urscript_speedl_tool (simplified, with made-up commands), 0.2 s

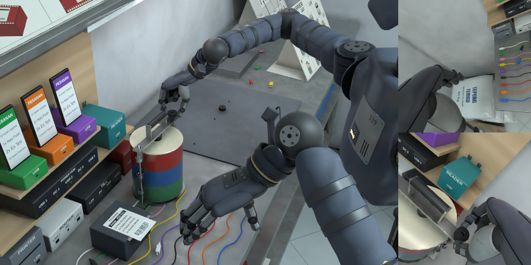R -62 745 1205, -6 99 -13, -97 -3 22, 12, tips 16 30 124, 16 68 125, 6 44 64, -10 43 57, -21 42 52. L 49 598 597, 0 100 0, 100 0 9, 96, tips 15 12 123, 21 -106 124, 4 -106 125, -13 -107 122, -28 -104 102. Base. Camera 973, 1 56 83, 100 -2 0

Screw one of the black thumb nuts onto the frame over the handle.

right: speedl(in_tool([0.001, -0.002, 0.003, 0.00, 0.04, 1.99]), a=5)
right: rq_move(255)
right: set_thumb([-0.006, 0.005, -0.003])
right: set_index([-0.002, -0.011, -0.004])
right: set_middle([0.000, 0.000, 0.000])
right: set_ring([0.000, 0.000, 0.000])
right: set_little([0.000, 0.000, 0.000])
left: speedl(in_tool([0.000, 0.000, 0.000, 0.00, 0.00, 0.00]), a=5)
left: rq_move(0)
left: set_thumb([0.000, 0.000, 0.000])
left: set_index([0.000, 0.000, 0.000])
left: set_middle([0.000, 0.000, 0.000])
left: set_ring([0.000, 0.000, 0.000])
left: set_little([0.000, 0.000, 0.000])
set_base([0.000, 0.000, 0.00])
